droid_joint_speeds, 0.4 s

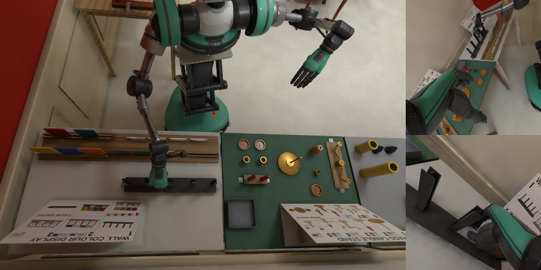R joints 37 33 -17 79 21 -66 23, 632 -359 51, 5 -5 -100, 97 -23 6, 1, tips 16 37 124, 24 53 126, 7 53 125, -10 43 55, -22 42 51. L joints -9 72 46 123 109 -92 -25, 346 333 308, 0 -1 -100, -58 81 -1, 90, tips 15 6 125, 21 -99 125, 4 -99 125, -12 -100 122, -28 -100 105. Torso joints 269. Base. Camera 788 -321 1083, -31 18 -93, 26 96 10

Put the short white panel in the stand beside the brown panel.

[0.00, 0.00, 0.00, 0.01, 0.00, -0.01, 0.00, 0.94, -0.005, -0.048, 0.016, 0.005, 0.025, 0.007, 0.003, 0.028, 0.011, 0.000, 0.000, 0.000, 0.000, 0.000, 0.000, 0.00, 0.00, 0.00, 0.00, 0.00, 0.00, 0.00, 0.06, 0.000, 0.000, 0.000, 0.000, 0.000, 0.000, 0.000, 0.000, 0.000, 0.000, 0.000, 0.000, 0.000, 0.000, 0.000, 0.000, 0.000, 0.000, 0.000]
